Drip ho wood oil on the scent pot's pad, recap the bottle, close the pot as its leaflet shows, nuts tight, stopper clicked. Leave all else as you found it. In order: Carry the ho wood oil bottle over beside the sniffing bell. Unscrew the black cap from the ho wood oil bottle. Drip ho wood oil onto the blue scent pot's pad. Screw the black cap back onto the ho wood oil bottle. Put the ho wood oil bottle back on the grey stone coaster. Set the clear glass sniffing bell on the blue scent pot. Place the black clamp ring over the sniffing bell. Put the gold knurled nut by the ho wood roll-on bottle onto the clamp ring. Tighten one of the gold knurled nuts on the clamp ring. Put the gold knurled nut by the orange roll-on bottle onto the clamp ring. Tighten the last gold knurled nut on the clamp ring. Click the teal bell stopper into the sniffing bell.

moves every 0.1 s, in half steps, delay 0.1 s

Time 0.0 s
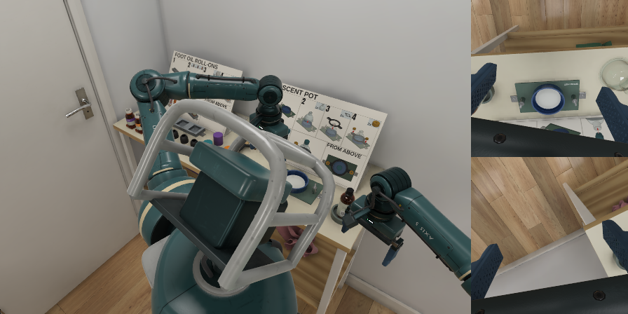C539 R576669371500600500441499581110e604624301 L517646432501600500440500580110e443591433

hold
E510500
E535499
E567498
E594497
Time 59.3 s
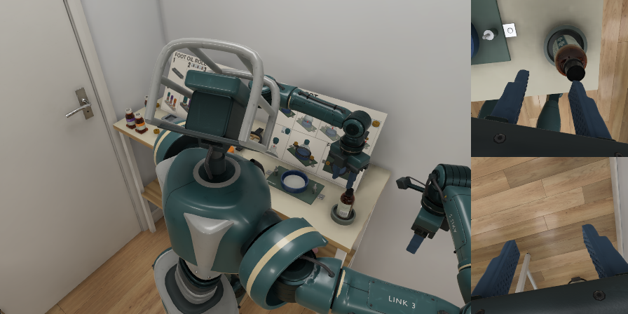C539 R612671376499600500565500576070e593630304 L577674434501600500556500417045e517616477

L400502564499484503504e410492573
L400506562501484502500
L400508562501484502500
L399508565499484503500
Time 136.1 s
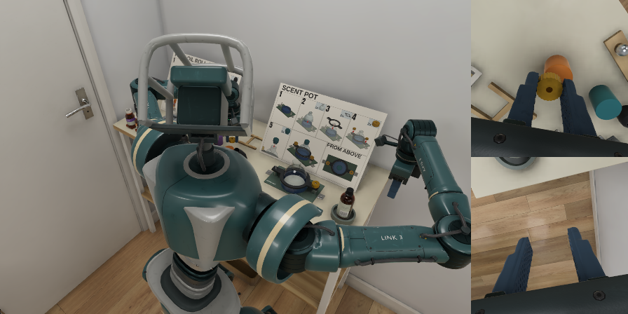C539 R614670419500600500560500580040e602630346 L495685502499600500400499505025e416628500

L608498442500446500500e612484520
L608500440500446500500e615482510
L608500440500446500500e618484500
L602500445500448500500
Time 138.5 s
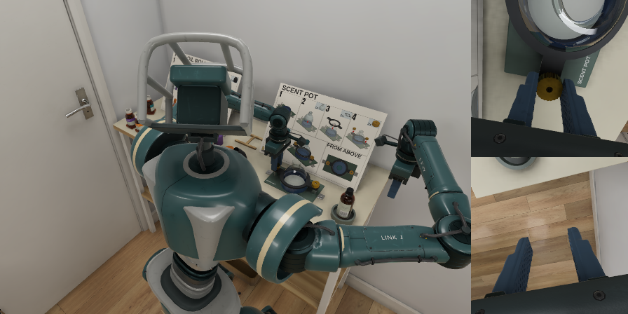C539 R614670419500600500560500580040e602629346 L534698479500600499438500422025e463629502

L500504502502596500500
L500504502500614498500e500502500
L500504502500616498500
L500504502500616498500
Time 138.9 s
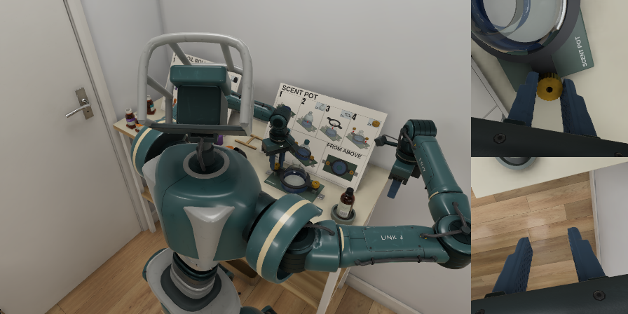C539 R613670419500600500560500580040e602629346 L534698479500600500402500478025e463629502

L500504502500616498500e500502500
L500504502500616496500
L500504502500616496500
L500504502500614496500e500502500
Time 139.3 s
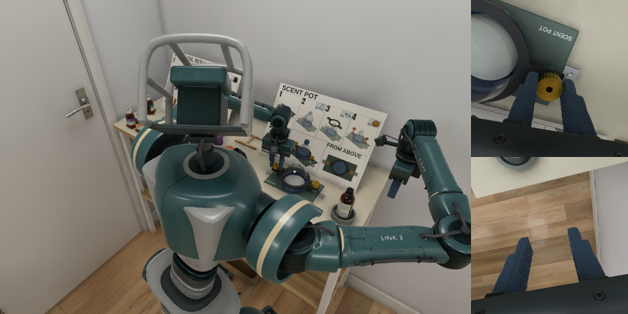C539 R614670419500600500560500580040e602629346 L534698479499600500421500561025e463630502

L502504502500616496500
L502504502500618496500
L502504502500616498500e500500500
L502504502500616498500
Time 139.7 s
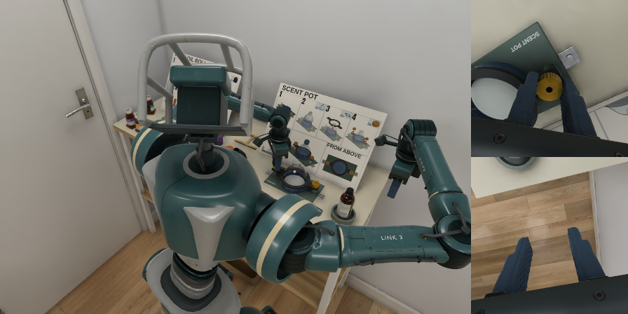C539 R613670419500600500560500580040e602629346 L534698479500600500496500600025e463630503

L502504502498616498500
L502504502498614498500e500502500
L502504502500616498500
L500504500500616498500
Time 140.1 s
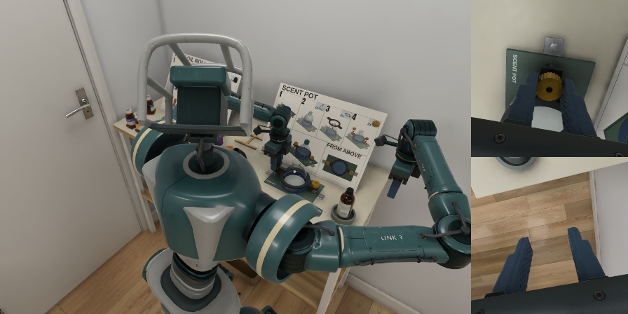C539 R613670419500600500560500580040e602629346 L534698479499600500574500567025e463630503

L500504500498616496500
L500504500500614496500e500502500
L500504500500616498500
L500504500500618498500
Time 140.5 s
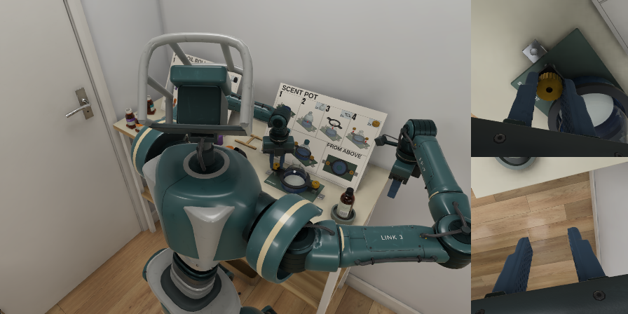C539 R614670419500600500560500580040e602629346 L534698479500600500600500497025e463631503

L500504500500616498500e500502500
L500502500500614496500
L500502500500614496500
L500502500498618498500e498500500
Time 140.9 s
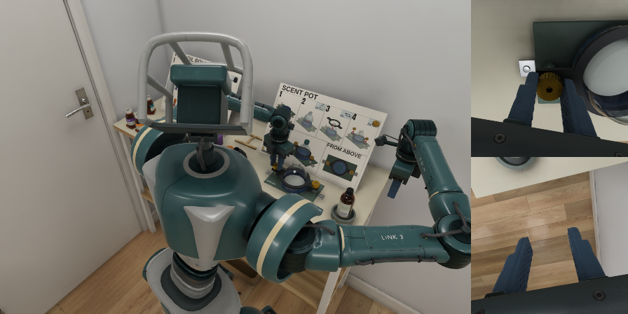C539 R614670419500600500560500580040e602629346 L534698479500600501552501415025e463631503

L500502500498608498500
L498502502498566498500
hold
hold
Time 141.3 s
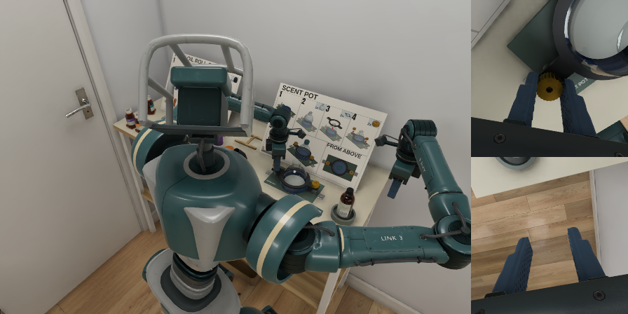C539 R614670419500600500560500580040e602630346 L534699479500600500491500400025e463632503

hold
L498502502500500500510
L498502502500500500508
L500502500498498500500
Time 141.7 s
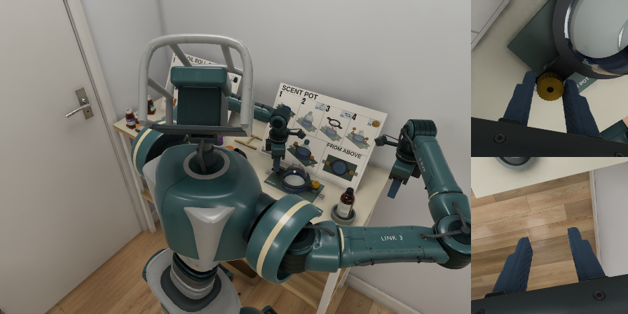C539 R614670419500600500560500580040e602630346 L534699479500600501491501400034e462632503

hold
L502500500500474500500
L500500500500428500500e500496500
L500500500500396502500
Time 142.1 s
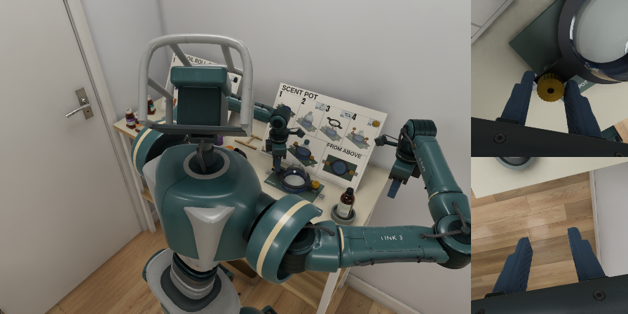C539 R614670419500600500560500580040e602630346 L534699479500600500500500400033e462632503

L500500500500386502500
L500500498500386502500e500498500
L500500500500386502500
L500500500500386502500e498492500
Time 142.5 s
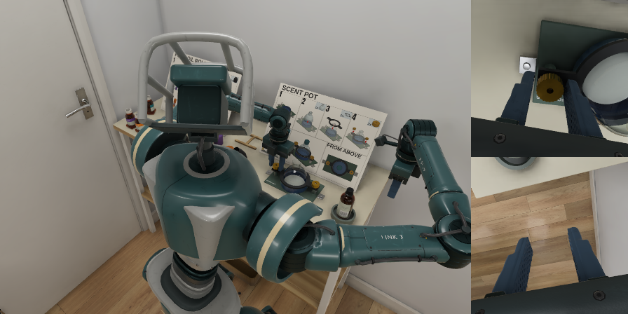C539 R614670419500600500560500580040e602629346 L534699479500600500580500441033e462632503

L500500500500386502500
L500498500500386502500
L500498500500386500500
L500500500500384500500e500498500
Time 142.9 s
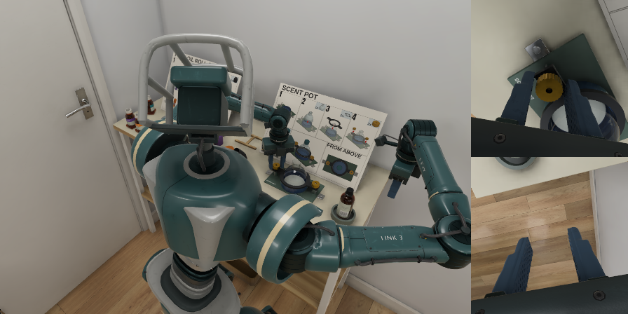C539 R614670419500600500560500580040e602630346 L534699479500600500597500524033e463631503

L500500500500388502500
L502500500500388502500e500496500
L500500500498386502500
L500500500498386502500e498492500
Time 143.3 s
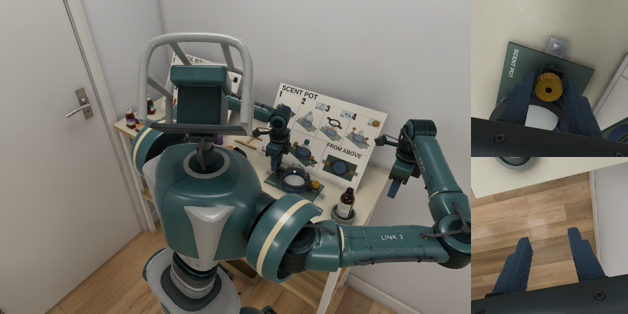C539 R614670419500600500560500580040e602629346 L534699479500600500544500590033e463631503

L500500500500386502500
L500500500500386502500
L500500500500386502500
L500500500500386502500e500498500
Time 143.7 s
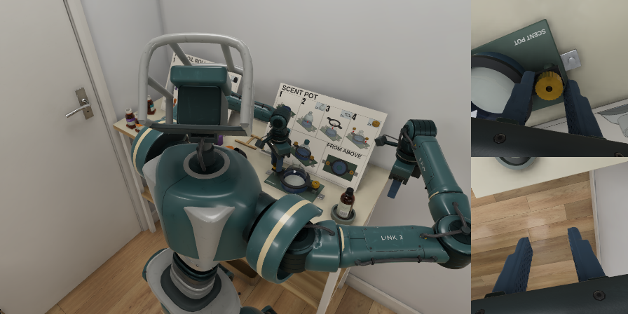C539 R614670419500600500560500580040e602629346 L534699479500600500459500591033e463630503

L500500500500386502500
L500500500500386502500e498492500
L500500500500386502500
L500500500500386500500
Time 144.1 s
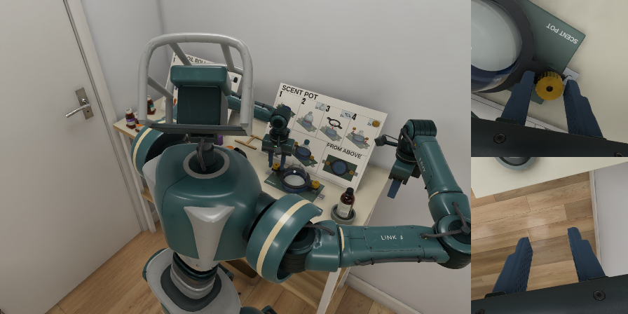C539 R614670419500600500560500580040e602629346 L534699479500600500404500527033e463629502

L500500500500386500500
L500500500500386502500e498492500
L500500500500384502500
L500498500500412502483
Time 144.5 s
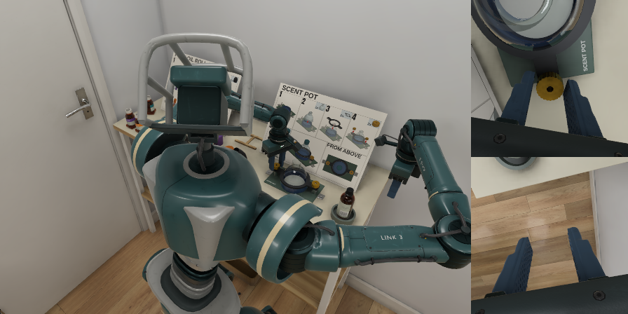C539 R614670419500600500560500580040e602629346 L534699479500600500418500443033e463629502

L500500500500460500500
hold
hold
L502500500500526500500
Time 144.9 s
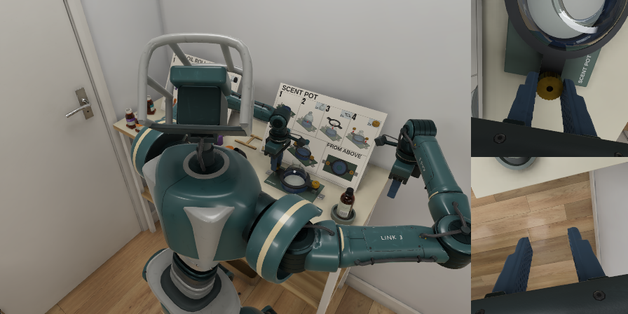C539 R613670419500600500560500580040e602629346 L534699479500600500437500422026e463629502

L502500500500572498500e500500500
L502500500500604498500
L502500500500614498500
L500500500500616496500e500502500
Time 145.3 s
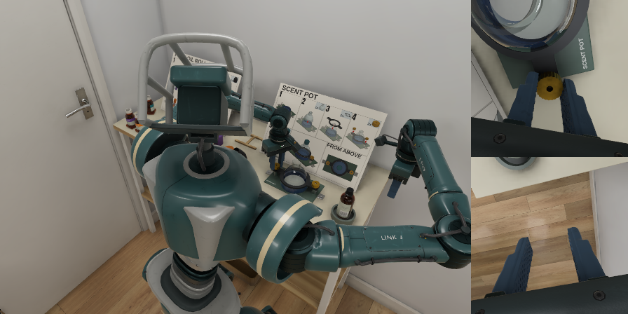C539 R614670419500600500560500580040e602629346 L534699479499600500405499469026e463629502

L500500500500616496500
L500500500500614498500
L500500500500614498500e500500500
L500500500500614498500
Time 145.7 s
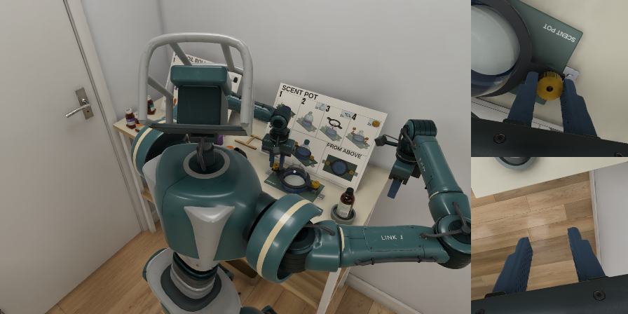C539 R614670419500600500560500580040e602629346 L534699479499600500416499554026e463630503

L500500500498614498500
L500500500498614498500e498502500
L500500500498612496500
L500500500498612498500e498498500
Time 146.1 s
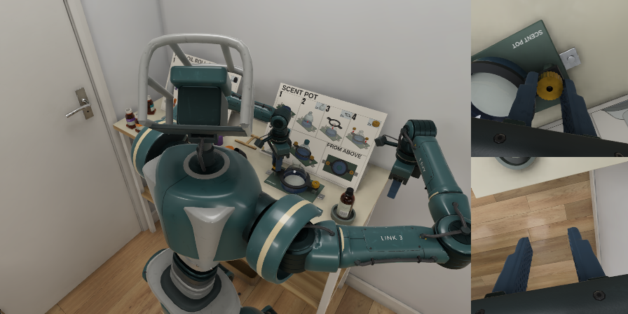C539 R614670419500600500560500580040e602630346 L534699479500600500488500599026e463630502

L498500502500614498500
L498500502500614498500
L498500502500614498500e502504500
L500500502500614498500
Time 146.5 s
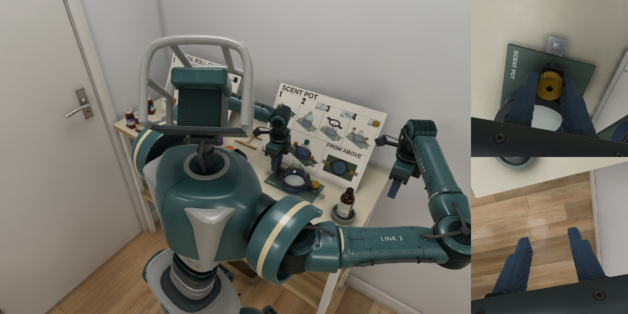C539 R614670419500600500560500580040e602630346 L534699479500600500568500573026e463631503

L500500502500614498500e500498500
L500500502502614498500
L500500502502614498500
L500502502500614496500e500502500
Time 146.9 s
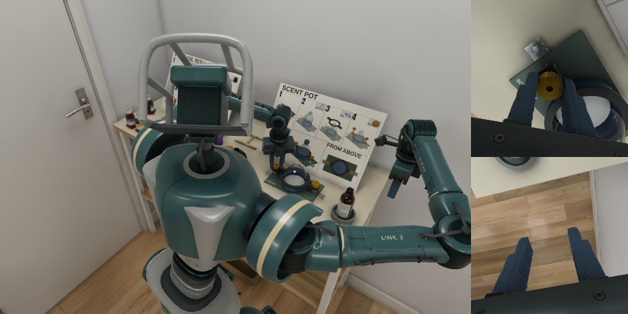C539 R614670419500600500560500580040e602629346 L534699479499600500600501505026e463631503

L500502502500616496500
L500500502500614496500
L500500502500614496500e498498500
L500500502500612498500
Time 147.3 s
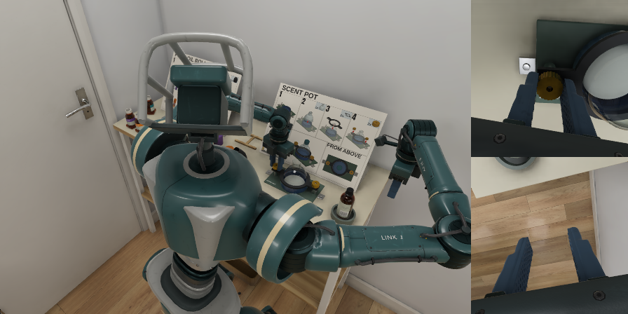C539 R614670419500600500560500580040e602629346 L534699479499600500559500419026e463632503

L500500502500614498500
L502500502498590498500
L502500502498540498500
hold
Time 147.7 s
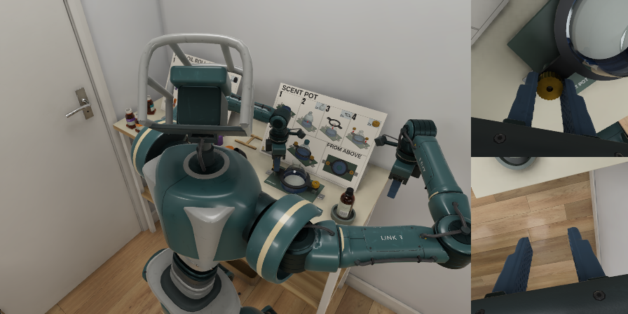C539 R613670419500600500560500580040e602629346 L534699479499600500492500400026e463632503

hold
L500500500500500500500
hold
hold
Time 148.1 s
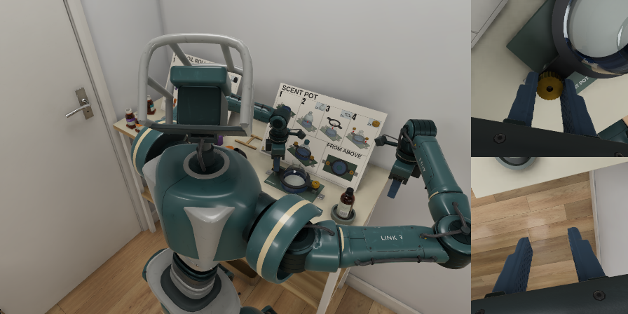C539 R614670419500600500560500580040e602629346 L534699479500600500490500400026e462632503

hold
L500500500500500500510
L500500500500500500508
hold
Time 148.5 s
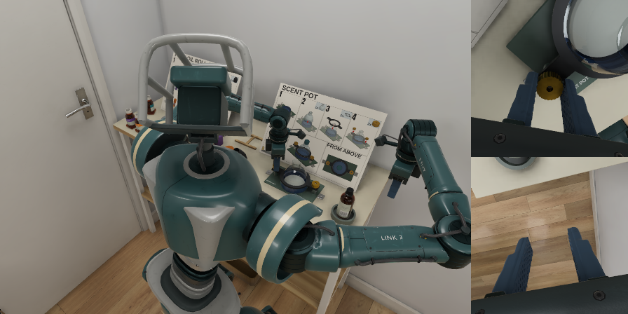C539 R614670419500600500560500580040e602629346 L534699479500600500490500400031e462632503

hold
L500500500500496500500
L500500500500460500500
L502502502498414500500
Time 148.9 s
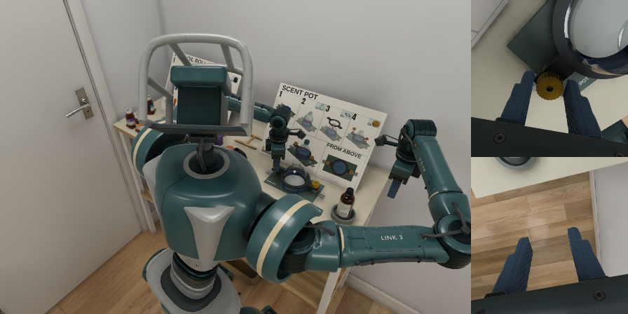C539 R614670419500600500560500580040e602629346 L534699479500600500495500400034e462632503

L500502500498390502500e500500500
L500500500500388502500
L502498500502386502500
L500500500500386502500e498496500
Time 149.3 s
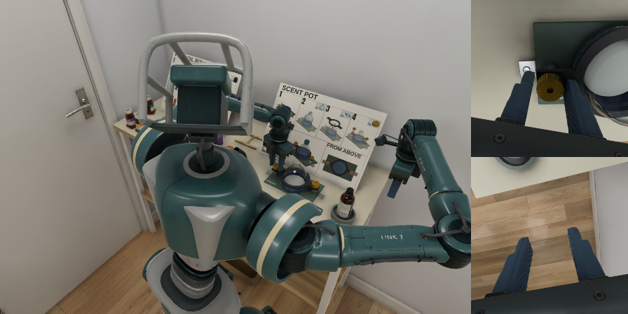C539 R614670419500600500560500580040e602629346 L534699479500600500570500428034e462632503

L500500500500386502500
L500500500500384502500
L500500500500388502500e500498500
L500500500500386502500
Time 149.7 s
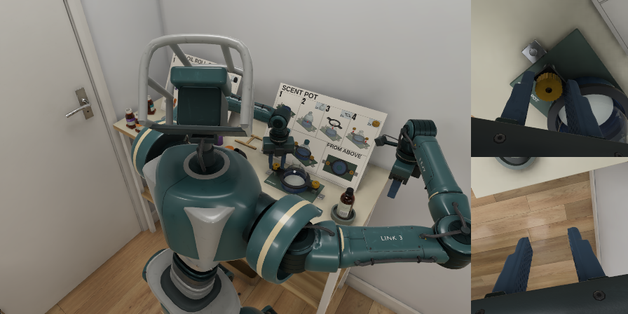C539 R614670419500600500560500580040e602630346 L534699479500600500600500508034e463632503

L500500500500386502500
L500500500500386502500e500498500
L500500500500384500500
L500500500500386500500
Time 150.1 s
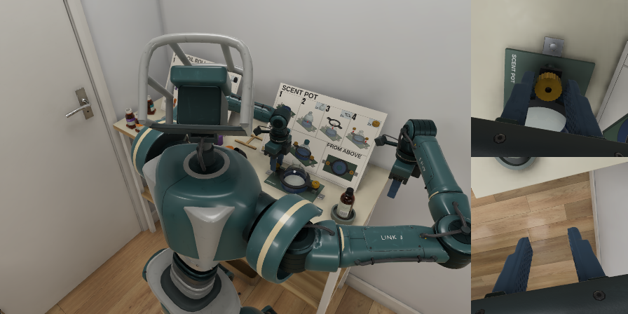C539 R614670419500600500560500580040e602629346 L534699479500600500558500582034e463632503

L498502500500386502500e498494500
L500500500498388502500
L502498500498388502500
L500498500500384502500
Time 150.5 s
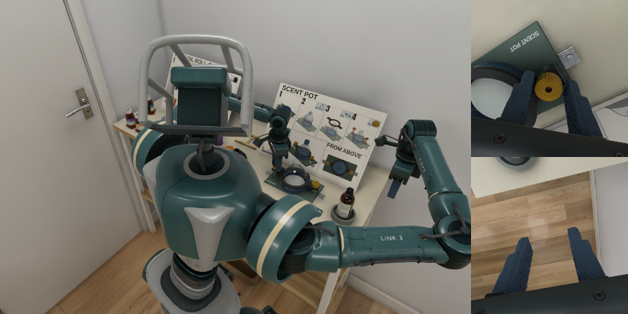C539 R614670419500600500560500580040e602630346 L534699479500600500474500597034e462632503

L500500498500386502500e500496500
L500502500500386502500
L500500500500386502500
L500500500500386502500e500498500
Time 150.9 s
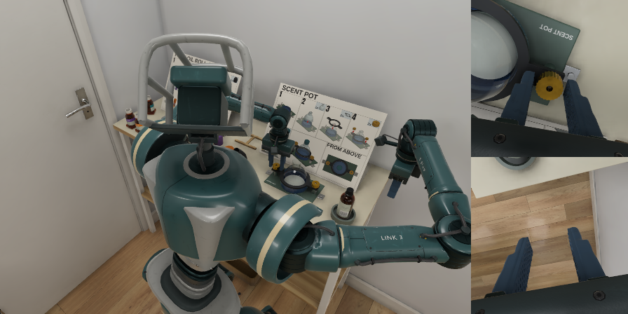C539 R614670419500600500560500580040e602629346 L534699479500600500409500542034e463632503

L500500500500386502500
L500500500500386500500e498494500
L500500500500386500500
L500500500500388502483
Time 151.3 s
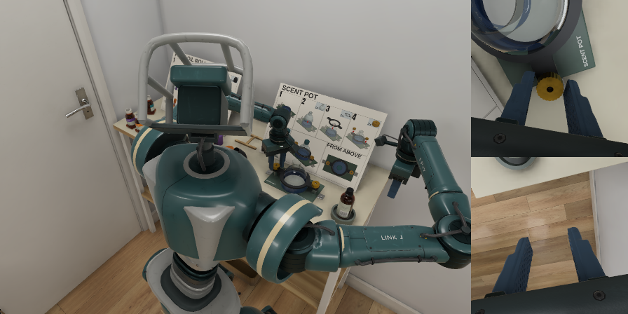C539 R614670419500600500560500580040e602629346 L534699479500600500410500457034e463631503

L500500500500426502500
L500500500500472500500
hold
L502500500500502500500
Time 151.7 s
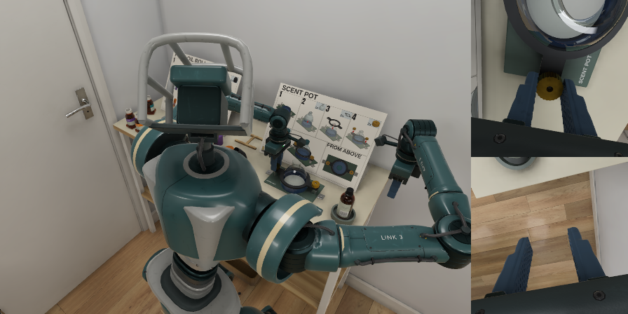C539 R614670419500600500560500580040e602629346 L534699479500600500437500422026e463632503

L502500500500540498500e498492500
L502500500500586498500
L502500500500608498500
L502500500500614498500
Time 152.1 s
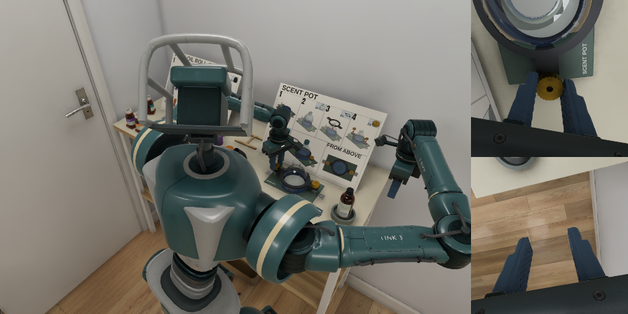C539 R614670419500600500560500580040e602630346 L534699479499600500411499455026e463631503

L500500500500616496500e498496500
L500500500500614496500
L500500500500614498500
L500500500500614498500
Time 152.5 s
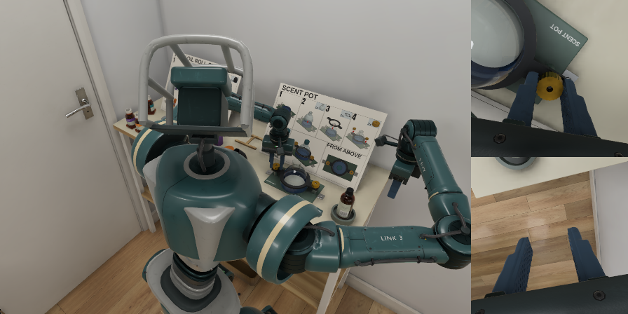C539 R614670419500600500560500580040e602630346 L534699479499600500409499541026e463631503

L500500500500614496500e498498500
L500500500498614496500
L500500500498614498500
L498500500498612498500e494502502
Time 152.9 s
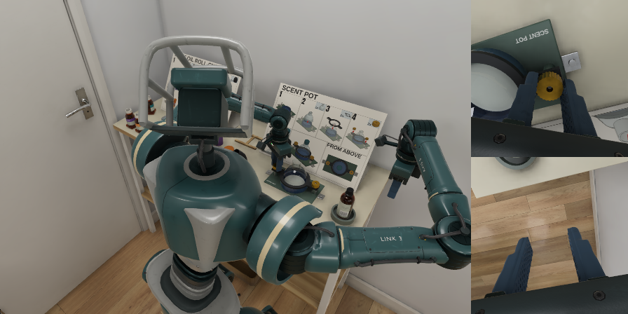C539 R614670419500600500560500580040e602630346 L534699479500600500473499596026e463632503

L498500502498612498500
L498500502498614498500
L498500502500614498500e496500500
L498500502500614498500
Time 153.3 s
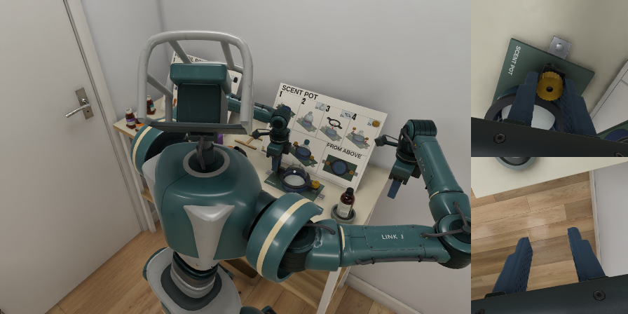C539 R614670419500600500560500580040e602629346 L534699479500600500557500582026e463632503

L498500502500612498500
L500500502500614498500e500498500
L500500504500614498500
L500500504502614498500
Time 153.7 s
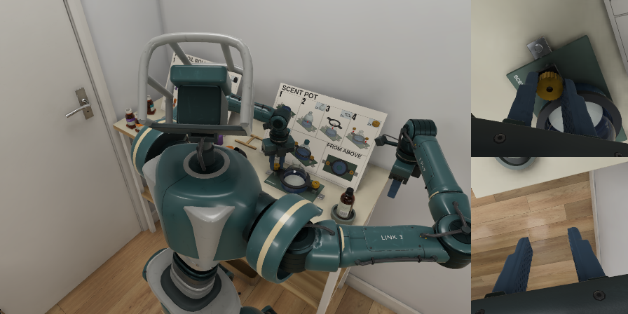C539 R614670419500600500560500580040e602629346 L534699479499600499600501510026e463632503

L500500504502614496500e498500500
L500500504500614496500
L500500504500616496500e498498500
L500500502500614496500
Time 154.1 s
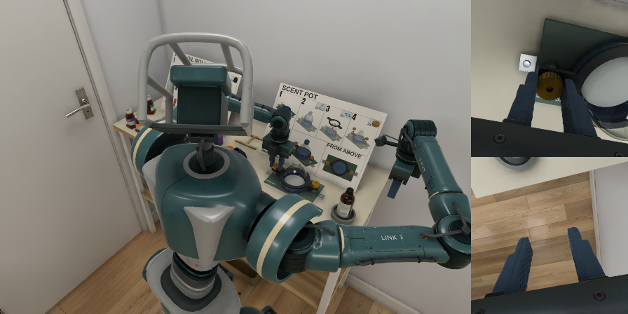C539 R614670419500600500560500580040e602629346 L534699479499600500571501430026e463633503

L502500502500614496500
L502500502500610496500e498496500
L502500502498576498500
L502500502498528498500
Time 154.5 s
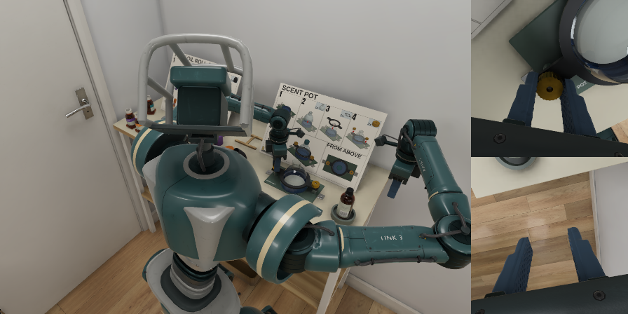C539 R613670419500600500560500580040e602630346 L534699479499600501496501400026e463632503

hold
hold
L502500502498500500510
L502500502498500500507
